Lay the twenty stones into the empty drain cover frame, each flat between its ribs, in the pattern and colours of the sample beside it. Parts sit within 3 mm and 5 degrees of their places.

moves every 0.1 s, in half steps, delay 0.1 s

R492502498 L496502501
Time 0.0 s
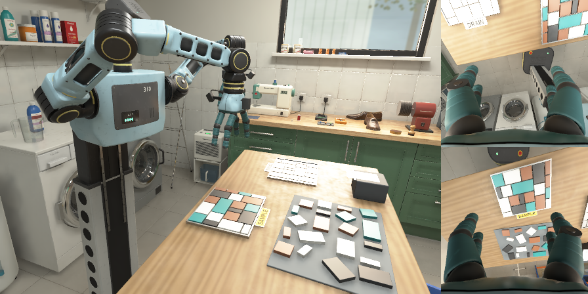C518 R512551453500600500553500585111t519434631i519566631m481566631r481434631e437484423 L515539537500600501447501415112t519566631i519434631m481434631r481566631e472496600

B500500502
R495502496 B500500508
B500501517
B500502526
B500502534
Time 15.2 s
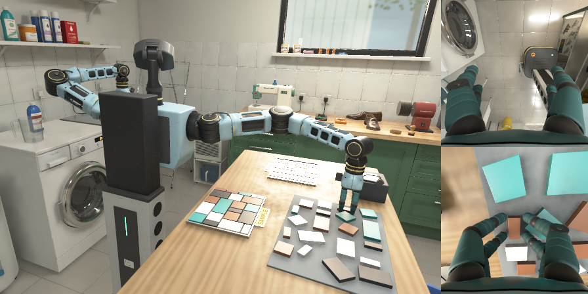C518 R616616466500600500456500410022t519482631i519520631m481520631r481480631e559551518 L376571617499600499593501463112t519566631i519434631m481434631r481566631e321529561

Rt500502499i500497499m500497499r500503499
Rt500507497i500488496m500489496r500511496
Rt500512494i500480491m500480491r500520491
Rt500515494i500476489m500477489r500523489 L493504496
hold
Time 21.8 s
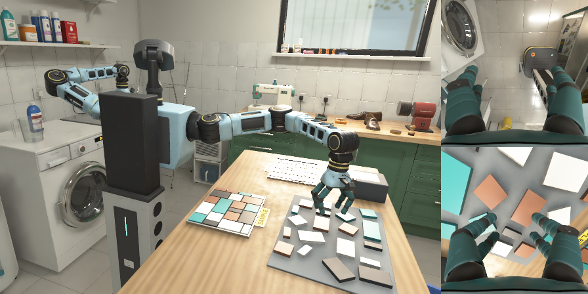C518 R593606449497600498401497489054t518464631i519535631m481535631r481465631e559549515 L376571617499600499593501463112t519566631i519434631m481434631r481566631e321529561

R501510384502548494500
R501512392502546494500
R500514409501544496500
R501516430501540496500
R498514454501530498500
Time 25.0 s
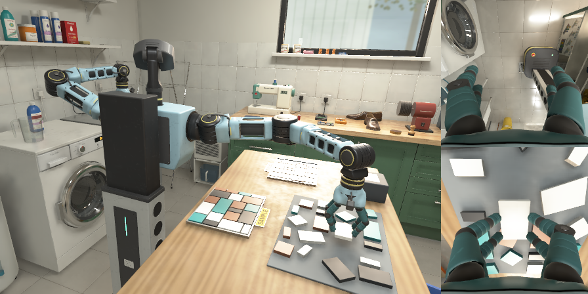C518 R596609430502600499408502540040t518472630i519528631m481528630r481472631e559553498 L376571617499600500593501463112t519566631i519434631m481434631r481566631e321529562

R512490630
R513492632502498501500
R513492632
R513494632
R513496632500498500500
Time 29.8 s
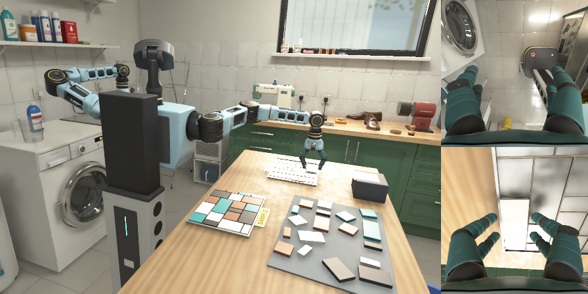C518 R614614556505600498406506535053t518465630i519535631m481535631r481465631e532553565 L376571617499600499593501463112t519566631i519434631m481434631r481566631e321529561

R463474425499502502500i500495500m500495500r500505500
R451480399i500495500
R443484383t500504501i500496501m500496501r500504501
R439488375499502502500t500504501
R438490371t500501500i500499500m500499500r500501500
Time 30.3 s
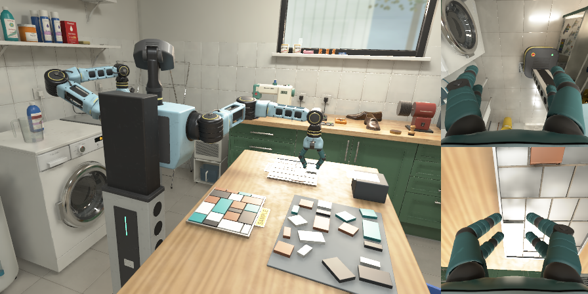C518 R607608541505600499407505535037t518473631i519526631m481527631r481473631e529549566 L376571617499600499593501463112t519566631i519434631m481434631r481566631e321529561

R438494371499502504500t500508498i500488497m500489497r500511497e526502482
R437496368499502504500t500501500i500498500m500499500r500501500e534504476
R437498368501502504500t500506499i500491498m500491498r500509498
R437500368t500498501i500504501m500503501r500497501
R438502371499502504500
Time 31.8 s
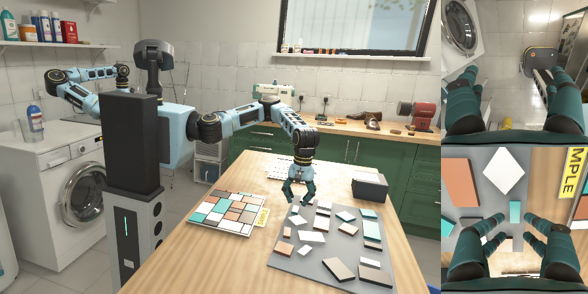C518 R572610466500600501408500539029t518477631i519523631m481523631r481478631e552544538 L376571617499600499593501463112t519566631i519434631m481434631r481566631e321529561

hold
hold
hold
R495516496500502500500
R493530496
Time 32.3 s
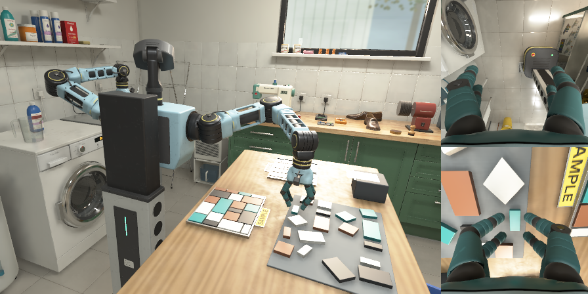C518 R571611464500600500408500540029t518477631i519523631m481523631r481478631e553544536 L376571617499600499593501463112t519566631i519434631m481434631r481566631e321529561

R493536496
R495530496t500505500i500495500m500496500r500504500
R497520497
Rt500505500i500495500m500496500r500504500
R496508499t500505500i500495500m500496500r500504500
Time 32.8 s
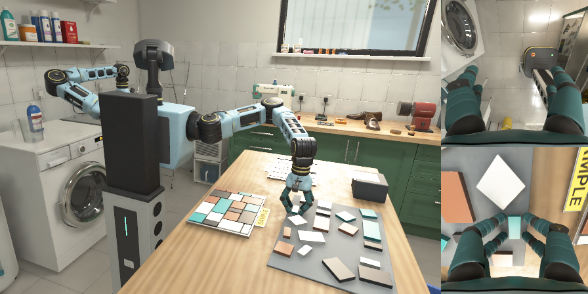C518 R570616463500600500409500541024t518480631i519520631m481521631r481480631e553545535 L376571617499600499593501463112t519566631i519434631m481434631r481566631e321529561

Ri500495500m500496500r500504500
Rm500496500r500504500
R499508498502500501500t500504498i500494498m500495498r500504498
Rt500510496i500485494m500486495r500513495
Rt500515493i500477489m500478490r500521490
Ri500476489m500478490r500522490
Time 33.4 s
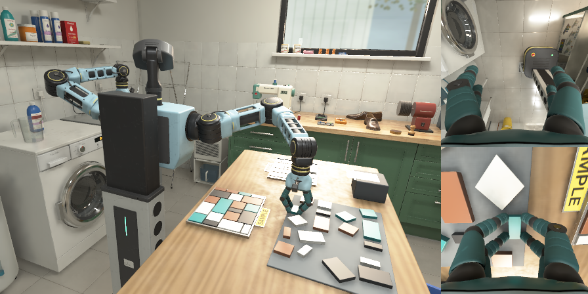C518 R570616463500600500409500541016t518484631i519517631m481517630r481484630e553545535 L376571617499600499593501463112t519566631i519434631m481434631r481566631e321529561

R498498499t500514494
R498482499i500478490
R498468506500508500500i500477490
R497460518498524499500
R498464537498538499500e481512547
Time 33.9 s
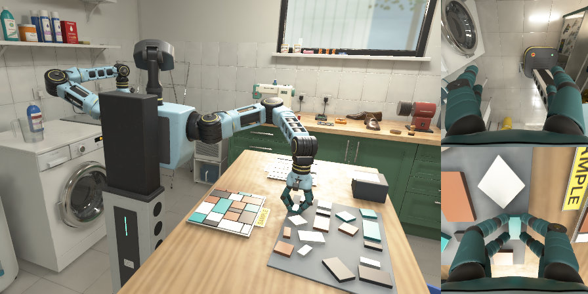C518 R571615463500600500409500541015t518485630i519516630m481516630r481485630e553545536 L377571617499600500593501463112t519566631i519434631m481434631r481566631e321529561

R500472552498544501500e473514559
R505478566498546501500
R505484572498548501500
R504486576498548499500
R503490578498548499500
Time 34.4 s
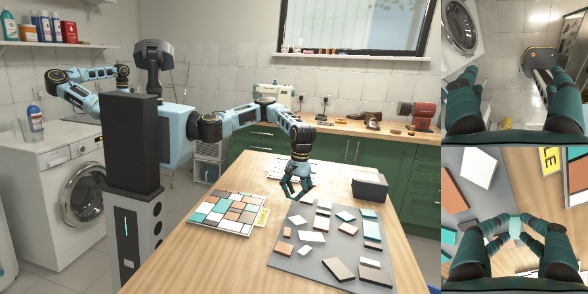C518 R572608475499600498426501567015t518485630i519516630m481516630r481485630e547546547 L376571617499600499593501463112t519566631i519434631m481434631r481566631e321529561

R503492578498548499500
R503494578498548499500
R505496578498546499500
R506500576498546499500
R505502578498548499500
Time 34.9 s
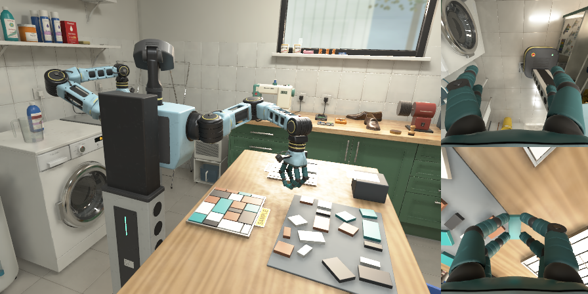C518 R573606491499600495454504589015t518485630i519516630m481516630r481485630e536548560 L376571617499600500593501463112t519566631i519434631m481434631r481566631e321529561

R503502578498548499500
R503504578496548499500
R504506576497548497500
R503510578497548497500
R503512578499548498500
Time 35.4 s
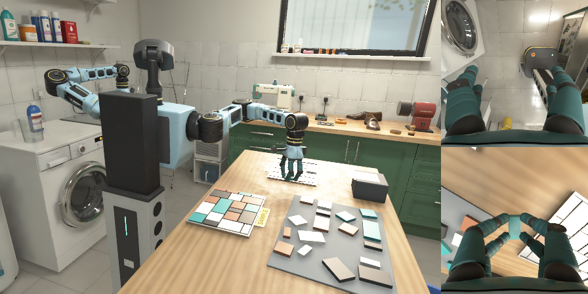C518 R575607508498600493487507599015t518485630i519516630m481516630r481485630e524552569 L376571617499600500593501463112t519566631i519434631m481434631r481566631e321529561

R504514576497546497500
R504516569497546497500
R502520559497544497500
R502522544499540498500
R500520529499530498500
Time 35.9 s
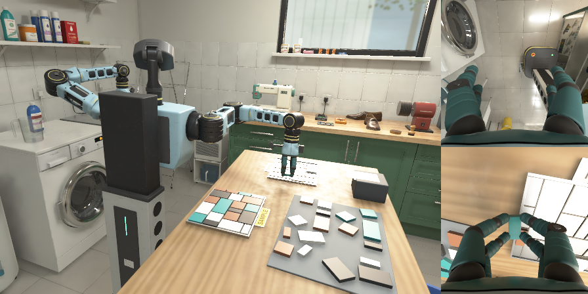C518 R576610523497600491518510598015t518485630i519516630m481516630r481485630e515557574 L376571617499600500593501463112t519566631i519434631m481434631r481566631e321529561

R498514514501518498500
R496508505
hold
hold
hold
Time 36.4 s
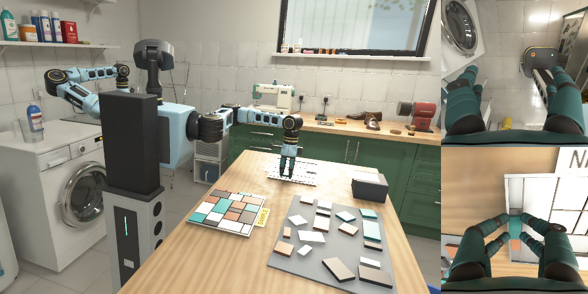C518 R577613528496600491535510593015t518485630i519516630m481516630r481485630e513558575 L376571617499600499593501463112t519566631i519434631m481434631r481566631e321529561

R494502498
R491504502500502500500
R491510502
R494514500t500510496i500482492m500483493r500516493
R496514499t500503499i500494498m500494498r500506498
R497510497t500499500i500501500m500501500r500499500
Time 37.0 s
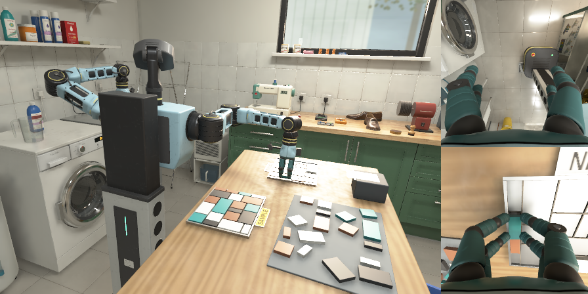C518 R576614528496600491535510593015t518485630i519516630m481516630r481485630e512559575 L376571617499600499593501463112t519566631i519434631m481434631r481566631e321529561

Rt500497500i500503500m500503500r500497500
Rt500497500i500504500m500504500r500496500
R496498499
Rt500498500
Rt500497500r500498500
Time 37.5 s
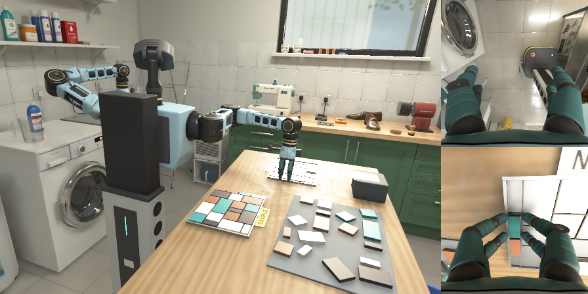C518 R576615528496600491535510593023t518481630i519521631m481520630r481480630e512560575 L376571617499600499593501463112t519566631i519434631m481434631r481566631e321529561

Rt500497501i500501501m500501501r500498501
hold
Rm500501501r500498501
Ri500501500m500501500
hold
R497492497
R497478497
R495468486t500488500i500511500m500511500r500489500
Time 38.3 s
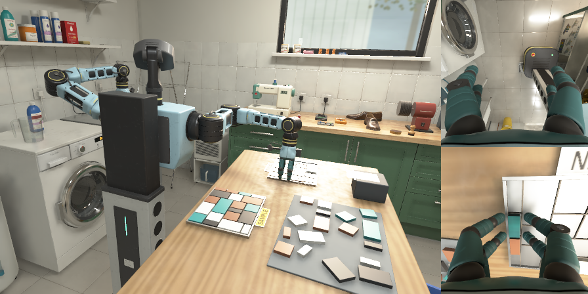C518 R576615528496600491535510593028t518478631i519523631m481522631r481478631e512559575 L376571617499600499593501463112t519566631i519434631m481434631r481566631e321529561

R491468466501502498500t500487500i500513500m500513500r500487500
R484474438
R477480411502504499500t500495500
R471484388502504499500
R469486377502506499500
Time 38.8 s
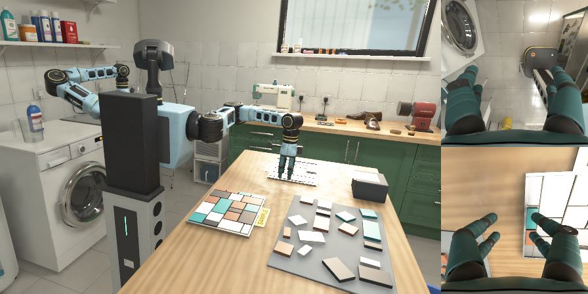C518 R574609520497600492536509593052t518465631i519534631m481534631r481466631e516556574 L376571617499600499593501463112t519566631i519434631m481434631r481566631e321529561

R467488371
R468490369500504500500
R466492368500504500500
R468494367501504498500
R466498366501504498500
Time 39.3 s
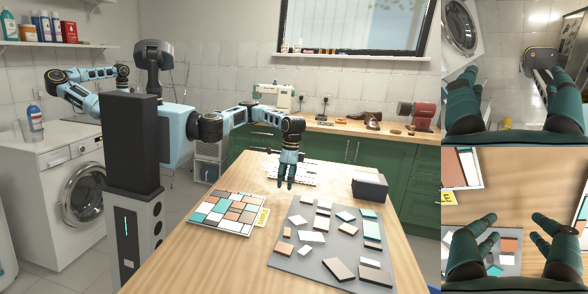C518 R567606491497600494540506592054t518465631i519535631m481535631r481465631e533553564 L376571617499600499593501463112t519566631i519434631m481434631r481566631e321529561

R466498366501504498500
R466500368501504498500
R468500369501504498500
R468502367501504498500
R468502367501506498500
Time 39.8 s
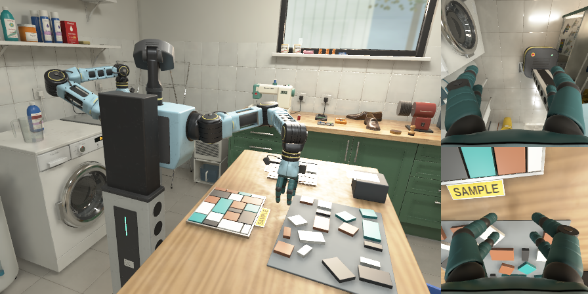C518 R561606464499600497542504590054t518465631i519535631m481535631r481465631e551550543 L376571617499600499593501463112t519566631i519434631m481434631r481566631e321529561

R466504366
R468506367501504498500
R468508367501504498500
R468508367501504498500
R469510371501504498500
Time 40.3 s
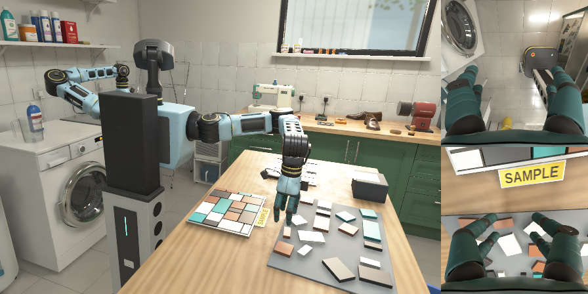C518 R555607436499600499545502589054t518465631i519535631m481535631r481465631e559551514 L376571617499600499593501463112t519566631i519434631m481434631r481566631e321529561

R471512380501504498500
R474514399501504498500
R478516421501504498500
R485514448
R493512471499502498500
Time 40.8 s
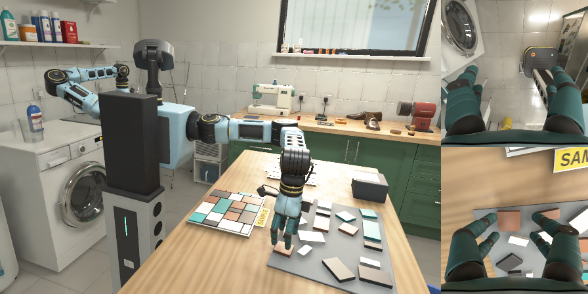C518 R549610415499600501548500588054t518465631i519535631m481535631r481465631e557556490 L376571617499600499593501463112t519566631i519434631m481434631r481566631e321529561

hold
hold
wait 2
R497502497
R497504497
R496516499
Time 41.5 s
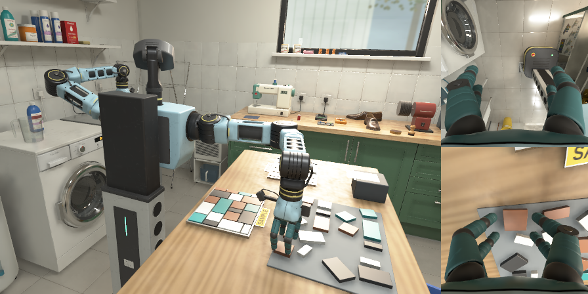C518 R549611412500600500548500588054t518465631i519535631m481535631r481465631e556557486 L376571617499600499593501463112t519566631i519434631m481434631r481566631e321529562

R498530501
R497536503
R498532501t500505500i500495500m500495500r500505500
R496520499
R496512499t500505500i500495500m500495500r500505500
